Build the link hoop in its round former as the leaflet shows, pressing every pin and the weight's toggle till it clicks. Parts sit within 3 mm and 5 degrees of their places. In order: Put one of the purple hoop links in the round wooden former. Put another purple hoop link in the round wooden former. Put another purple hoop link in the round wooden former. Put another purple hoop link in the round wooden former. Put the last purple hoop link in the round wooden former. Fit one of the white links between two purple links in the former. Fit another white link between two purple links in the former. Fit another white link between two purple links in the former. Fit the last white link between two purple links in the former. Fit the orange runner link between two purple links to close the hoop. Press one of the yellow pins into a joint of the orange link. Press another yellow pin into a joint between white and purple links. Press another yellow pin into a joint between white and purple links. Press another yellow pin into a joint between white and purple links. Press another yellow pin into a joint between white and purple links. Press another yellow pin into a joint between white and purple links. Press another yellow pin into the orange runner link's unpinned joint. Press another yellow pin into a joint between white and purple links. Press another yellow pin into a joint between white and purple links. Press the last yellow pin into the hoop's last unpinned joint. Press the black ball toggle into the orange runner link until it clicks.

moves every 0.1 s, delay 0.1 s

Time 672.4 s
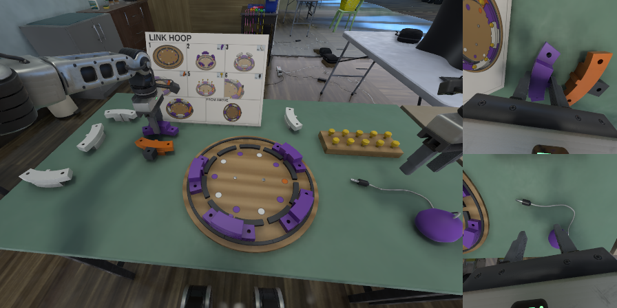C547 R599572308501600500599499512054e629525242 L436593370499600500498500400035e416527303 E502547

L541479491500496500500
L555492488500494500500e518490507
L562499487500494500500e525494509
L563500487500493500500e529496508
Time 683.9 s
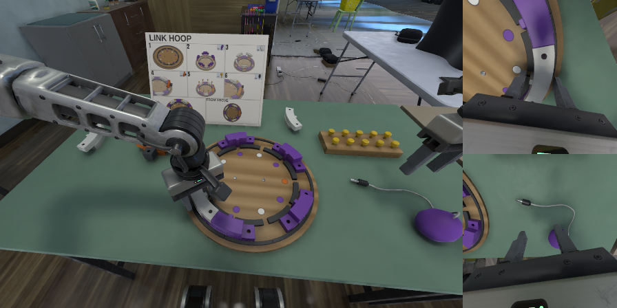C547 R599572308501600500599499512054e629525242 L481596302500600500415499448054e412518300 E502547

L500494499
L500484500
L495475504500496500500
L486470509500488500500
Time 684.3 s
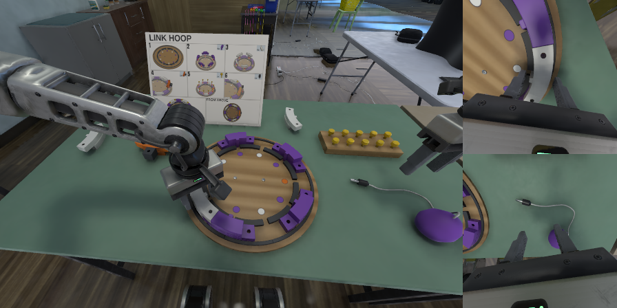C547 R599572308501600500599499512054e629525242 L480592302499600500415500447054e411515299 E502547

L471475517500477500500
L456487526500465500500
L446497532500458500503e461501471
L443500534500456500500e466501471
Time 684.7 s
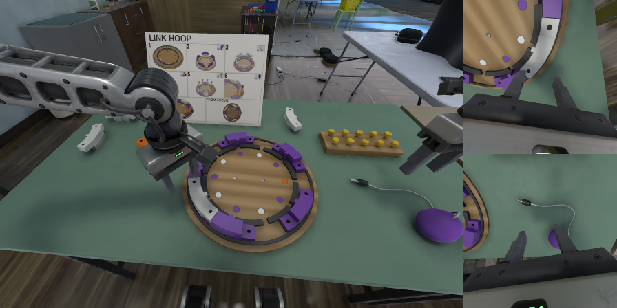C547 R599572308500600500599499512054e629525242 L469584309500600500436500423054e401513292 E502547

L444500534501456500500
L444500533501456500500
L443500534500456501500
L443500534500456501500
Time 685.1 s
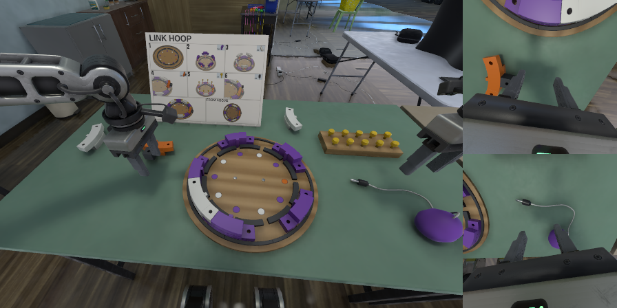C547 R599572308501600500599499512054e629525242 L445584323500600500496500400057e388515280 E502547

L444500534500456501500
L444500534501456500500e496501495
L444500534501457500503
L444500534501457501500
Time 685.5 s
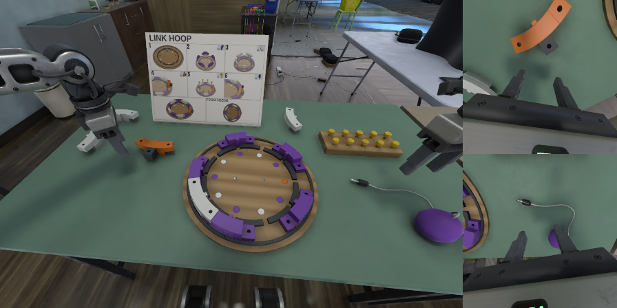C547 R599572308501600500599499512054e629525242 L421584337500600500558499419057e384517276 E502547

L445500534500456501500
L446500534500457501500
L450501531501460501500
L456502527501465501500
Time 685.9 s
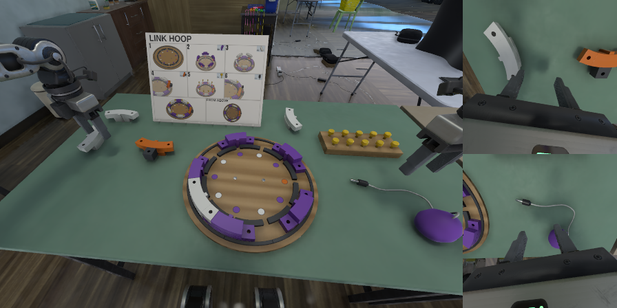C547 R599572308501600500599499512054e629525242 L396584351500600499595499470060e387519280 E502547

L469506520501475501500
L486512512501488501500
L496513505
L500507502500500500500
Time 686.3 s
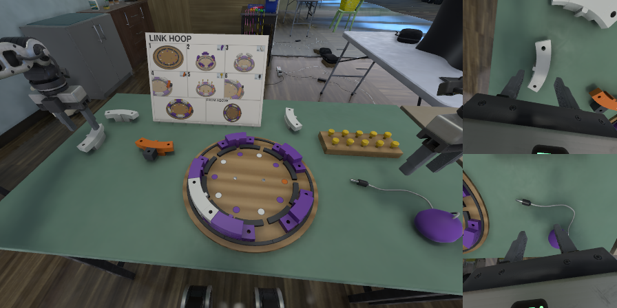C547 R599572308501600500599499512054e629525242 L383587359500600500600500508060e394523288 E502547

hold
hold
hold
hold
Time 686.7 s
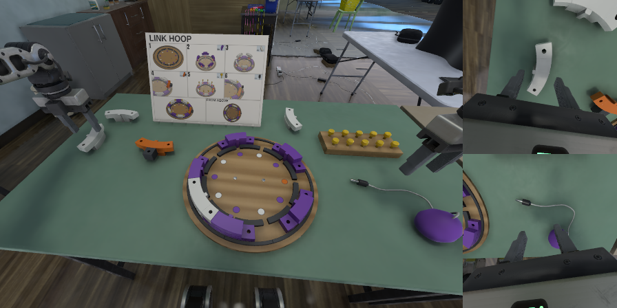C547 R599572308501600500599499512054e629525242 L382588359500600500600500508060e395524289 E502547

L501512500
L501523500
L501526501
L500521501501500500460
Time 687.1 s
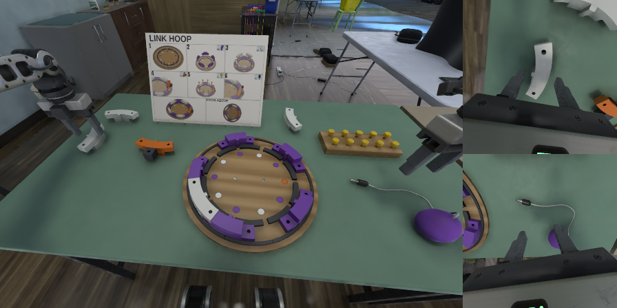C547 R599572308501600500599499512054e629525242 L383593359500600500600500508060e395526289 E502547

L500512500501500501460
L500504499500500500460
L500502500500500500490
L500501500500500500490
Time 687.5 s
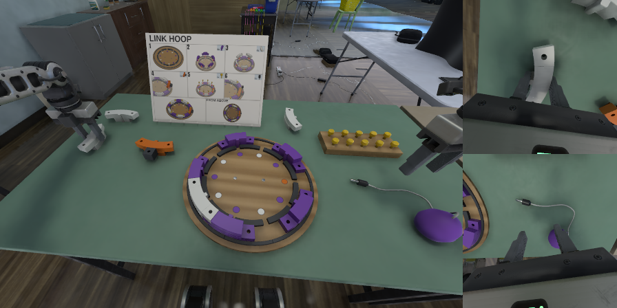C547 R599572308501600500599499512054e629525242 L383598360500600501600500508035e395529290 E502547

L500492500500500500490
L501481499
L506467496500501500500
L515462491500504500500e488475488
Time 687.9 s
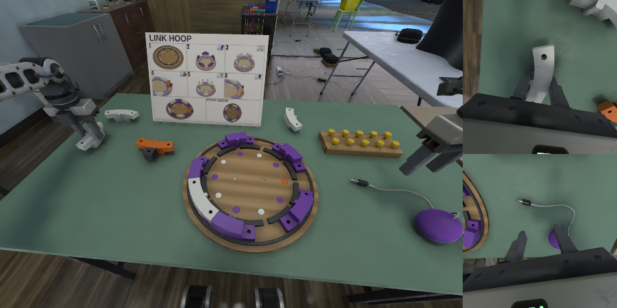C547 R599572308501600500599499512054e629525242 L383595359500600501600500508035e395527289 E502547

L529472484500509500500
L542486477499512500500
L551495471499515500500
L556498469499517500500
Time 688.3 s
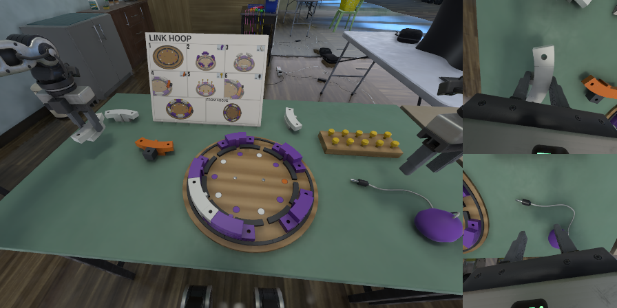C547 R599572308501600500599499512054e629525242 L395583353499600501600501496035e388518282 E502547

L559500467500518499500
L560500467499517499500
L560500467499517499500e503493502
L561500468499518500500
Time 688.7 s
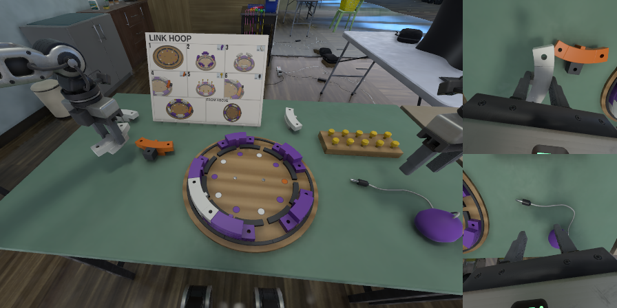C547 R599572308501600500599499512054e629525242 L419583340499600501596501472035e385516277 E502547

L561501467500518500500
L560501467500518499500
L560500467499518499500e520492520
L561500467499518499500e528490525
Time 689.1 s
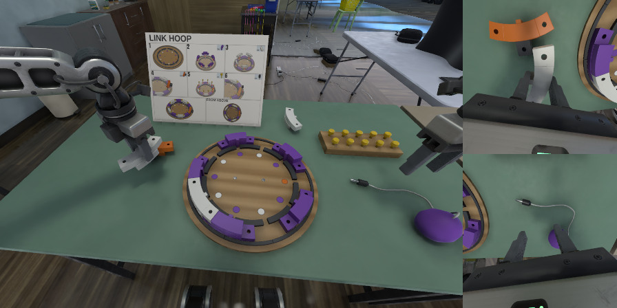C547 R599572308501600500599499512054e629525242 L444583326499600501585501448035e389514282 E502547

L561500467499517500500
L560500467500517500500
L560501467500518499500
L560501467499518499500
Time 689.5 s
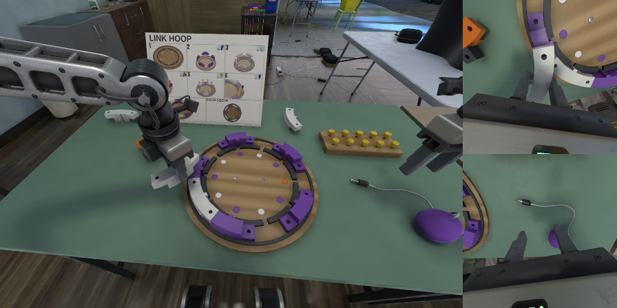C547 R599572308501600500599499512054e629525242 L470583312499600501569501428035e403510293 E502547

L560500467499517500500e557496524
L560500467500517500500e561495519
L559500468500518499500e563497513
L558500468500517499500
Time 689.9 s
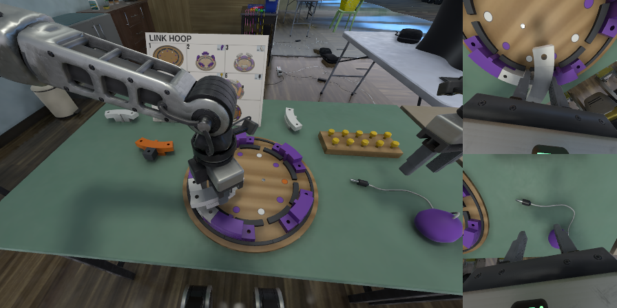C547 R599572308501600500599499512054e629525242 L499583296499600501545501411035e434508305 E502547

L552501471500515499500
L544504475500513499500
L529509485500509499500
L512514494
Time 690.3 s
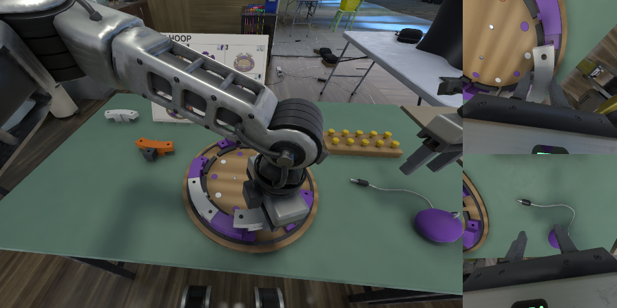C547 R599572308501600500599499512054e629525242 L518584286499600501527501404035e452509306 E502547

L502512499
hold
hold
hold
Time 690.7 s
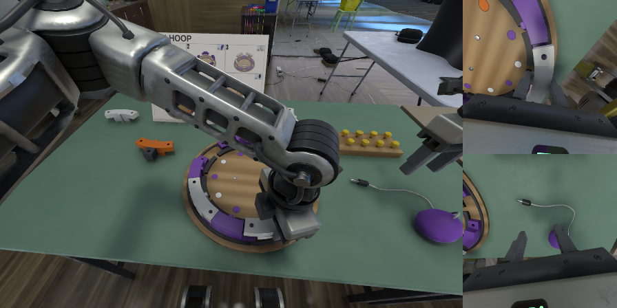C547 R599572308501600500599499513054e629525242 L521588284500600501523501403035e456512306 E502547

L499504502499500500500
L499508502
L500510501
L500509501
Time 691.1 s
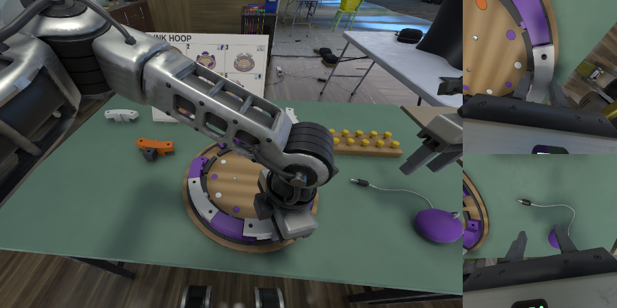C547 R599572308501600500599499512054e629525242 L521591284500600500523500403035e455513306 E502547

L500507502
L500504503
L499504502
L499506502
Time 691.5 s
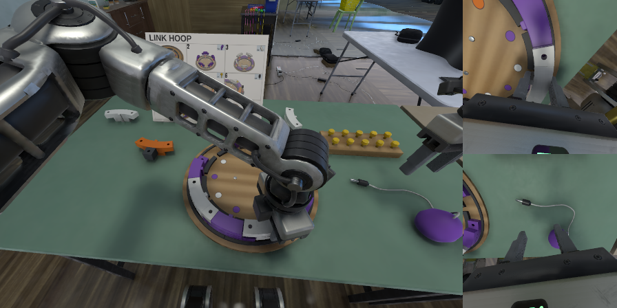C547 R599572308501600500599499512054e629525242 L521593285500600500523500403035e456515306 E502547

L500507501
L500507500
L500504500
hold
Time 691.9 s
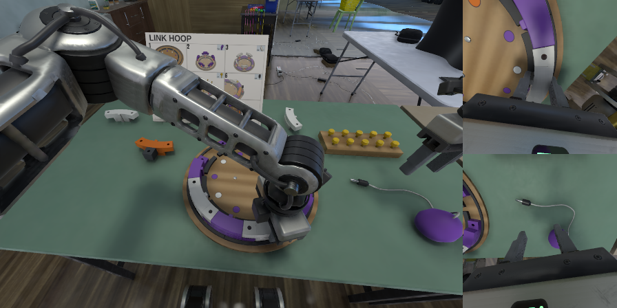C547 R599572308501600500599499512054e629525242 L521596285500600500523500403035e456516306 E502547

hold
L500501500500500500519
hold
hold
hold
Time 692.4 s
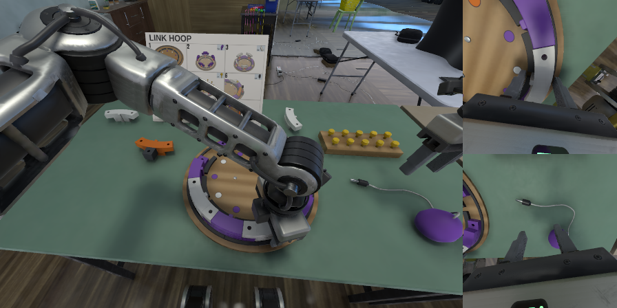C547 R599572308501600500599499512054e629525242 L521596285500600500523500403054e456516306 E502547

R497500504 L500495500
R491501512501500501500 L500485500
R483502523502500501500 L492476504500497500500
R474503534504500500500e491490534 L479473511500492501500
R467504543505500500503e487487541 L464477520499487500500
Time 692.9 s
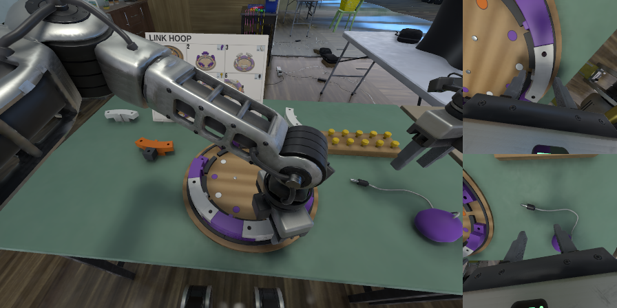C547 R596572313500600502599500512054e628524248 L519591286500600500525500403054e454513306 E502547

R462503549506500501500e482490546 L450484527500482500500
R460504551506501501500 L442490531500478500500
R459505552506501501500 L440492531500477501500
R460505552506500501500 L440493531500478501500
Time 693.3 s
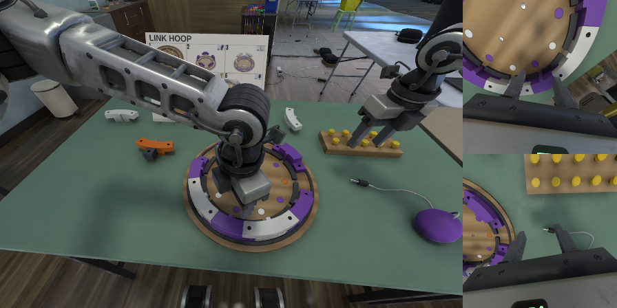C547 R580574332499600509599500512057e620520267 L500583296501600500548500412054e431508304 E502547

R460504552506500501500 L440493530500478501500e443497476
R460504552507501501500 L439492527500477501500e446498471
R460504552507501501503 L437491522500477501500e447501466
R464504547506500501500 L435492516500478501500e450505462
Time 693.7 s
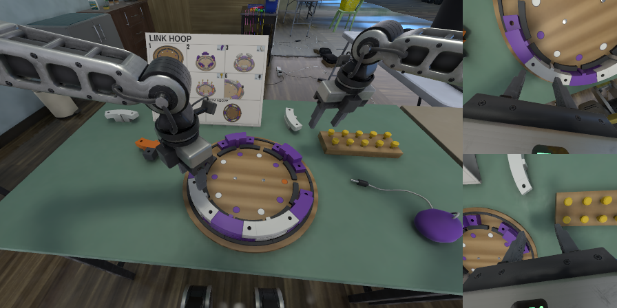C547 R561576357498598518599500511057e601520290 L471579310500600500577500437054e400508290 E502547

R469503541505500500500 L434492509500478501500e453506457
R477502531504500500500 L433492504500478501500e457508453
R484501522504500501500 L433492501500478501500
R491501513 L433492500500478501500
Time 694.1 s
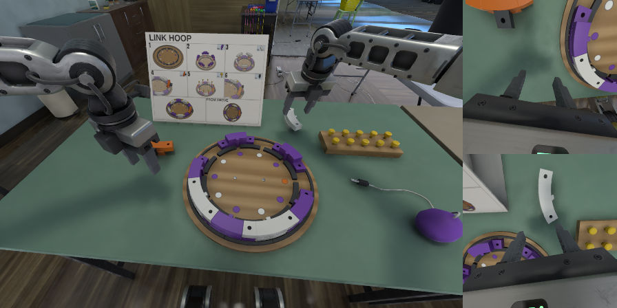C547 R549577371497597523599500511060e589521297 L446576313500600500592500461054e385510276 E502547

R497501506501500500500 L433492500500478501500
L437492500500480501500
L445493500500482501500
L458495500500486501500
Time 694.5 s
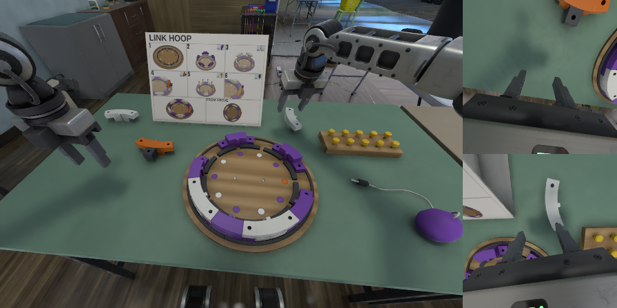C547 R547578375497597525599501511060e586522299 L418573313501600500600499492054e374518256 E502547

R500500500 L471496501500491501500
L483497501500495501500
L492499501
L498500501500499501500
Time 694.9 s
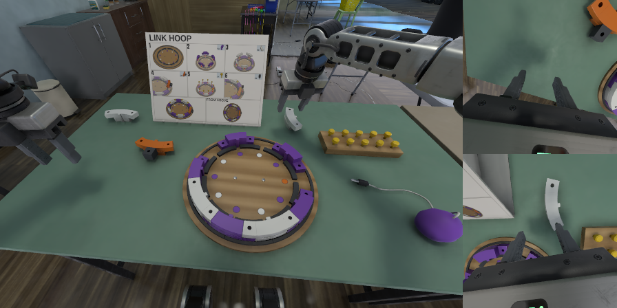C547 R547578375497597525599501511060e586522299 L404571312500600499600500508054e372522249 E502547

hold
hold
B504500498
B516500492
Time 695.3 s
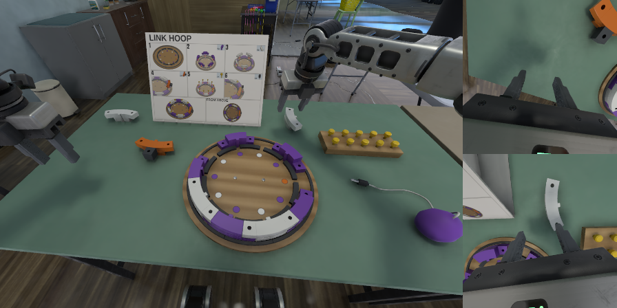C547 R547578375497597525599501511060e586522299 L404571312500600499600501508054e372522249 E502547

B530500485
B538499482
B533499484
B518500491
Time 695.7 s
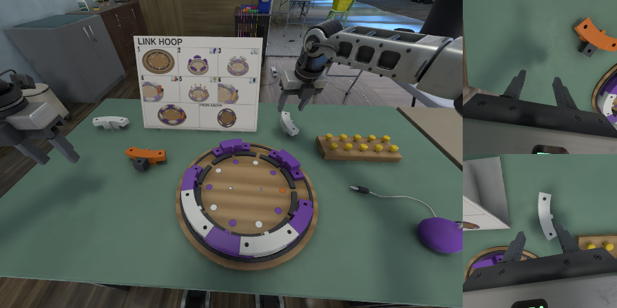C547 R547578375497597525599500511060e586522299 L404571312499600499600501508054e372522249 E502547

hold
hold
hold
hold
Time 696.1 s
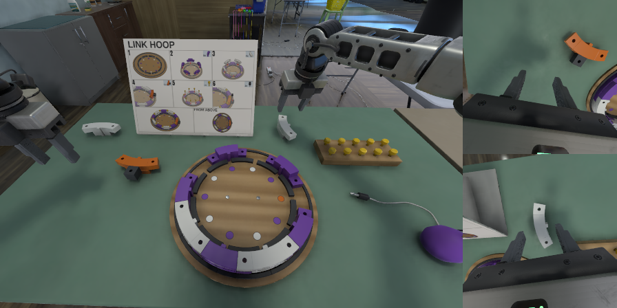C547 R547578375497597525599501511060e586522299 L404571313500600499600501508054e372522249 E502547

hold
hold
R500511500 L497502508500507501500
R500522501 L493505519500515502500
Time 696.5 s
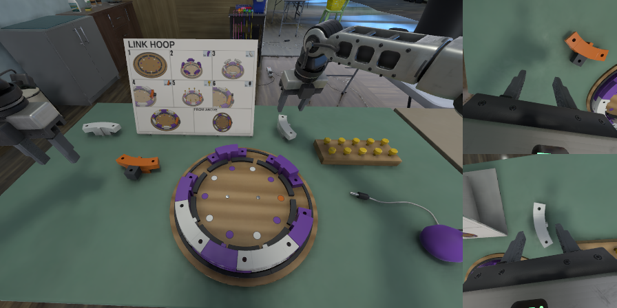C547 R547578375497597525599501511060e586522299 L404571313499600499600501507054e372522249 E502547

R500527501 L488508532500525503500
R500522500 L484510542501533505500
R500512500 L481512550502539506500
R500504500 L480513554503543505500
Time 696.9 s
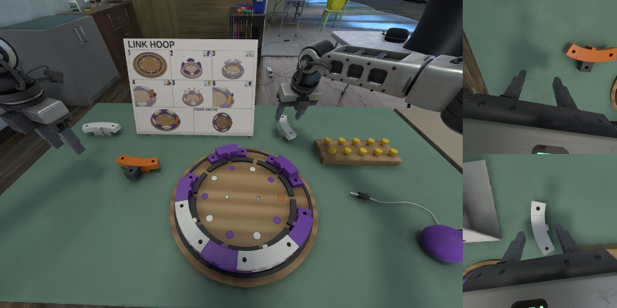C547 R547588375497597525599500511060e585526299 L399575327494600501594506468054e374519258 E502547

L479514557504545505500e517496533
R500500500 L479514557505545504500e518498531
L480513557506544504500
L482512556506543503500
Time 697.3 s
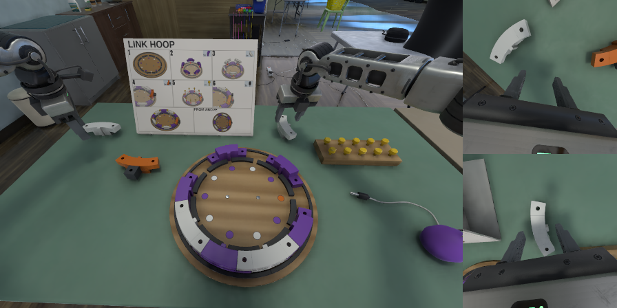C547 R547588375497597525599501511060e585527299 L390581351492599511555514418054e382517272 E502547

L484511550506538502500
L487510541505532501500
L492511527504521501500
L496511515503511500500
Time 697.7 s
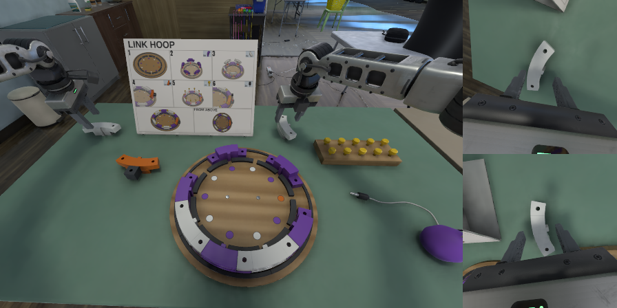C547 R547588375497597525599500511060e585527299 L383586370498598521507521402054e392523286 E502547

L498507506502505500500
hold
hold
hold
R500511499500500499500
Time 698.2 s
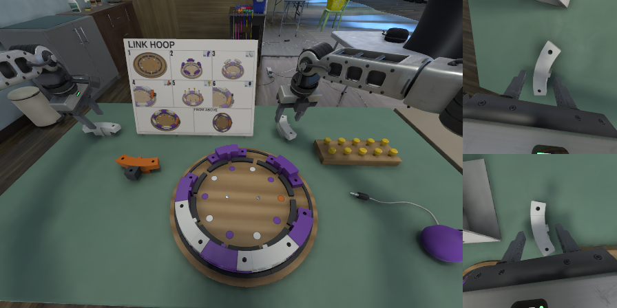C547 R547588375497597525599501511060e585527299 L383588373500597523500523403054e395526290 E502547

R501521498
R501525498
R500520499501500500460
R500512500501500500460
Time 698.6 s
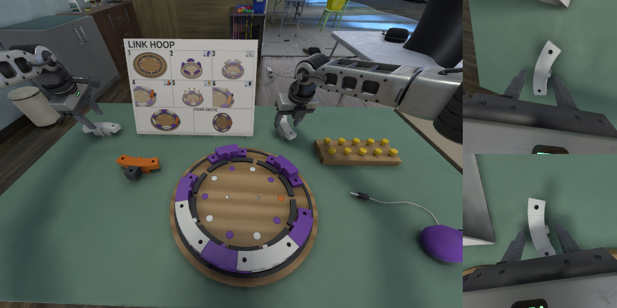C547 R547595374497597525599500511060e585530299 L383588373500597523501523403054e395526289 E502547

R500504500500500500460
R501501500500500500490
R500499500500500500490
R500491500500500500490
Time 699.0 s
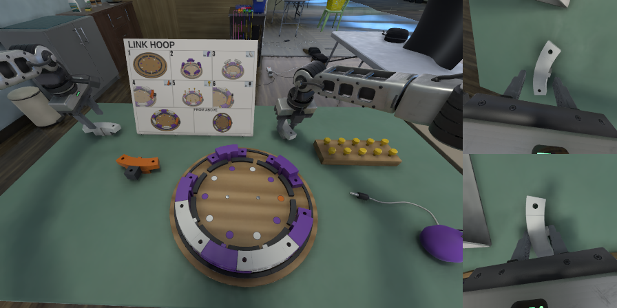C547 R547598374498597526599500511035e585532299 L383588373500597523501523403054e395526290 E502547

R499480500
R493467496500502500500
R485463490500505500500
R469471481500510500500
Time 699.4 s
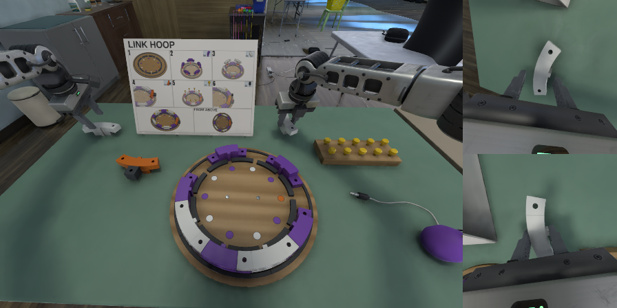C547 R545588373498596526600500509035e586526299 L383588373500597523501523403054e395526289 E502547

R454486472499514500500
R445496467499516500500
R444499465500517500500
R444500464500518500500
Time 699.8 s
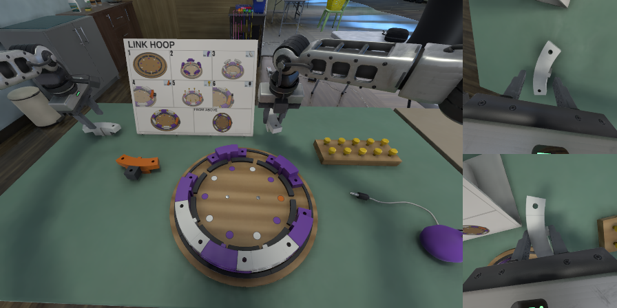C547 R529583363503597526600499492035e581522301 L383588373500597523501523403054e395526289 E502547

R444500464500518500500e461492509
R443500464500518500500
R444500464500517500500
R444500465500517501500
